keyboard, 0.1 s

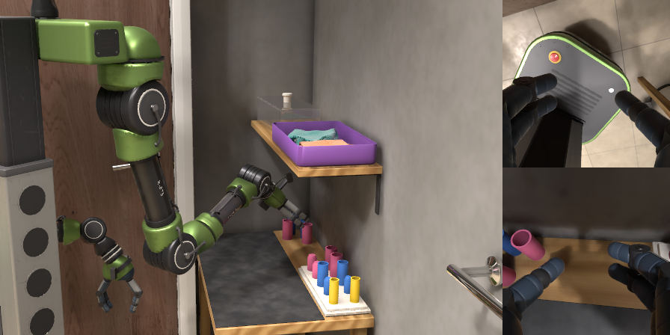R 144 617 1848, 70 67 23, 31 0 -95, 41, tips 0 -30 145, 12 29 147, -12 29 146. L -371 836 1704, 0 100 0, 98 0 -18, 56, tips 0 37 145, 12 -36 147, -12 -36 146. Base. Camera 1480, 0 24 97, 100 0 0

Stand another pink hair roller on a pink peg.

R> a3 f1 w16 q1 thumb 0 -1 0 index 0 1 0
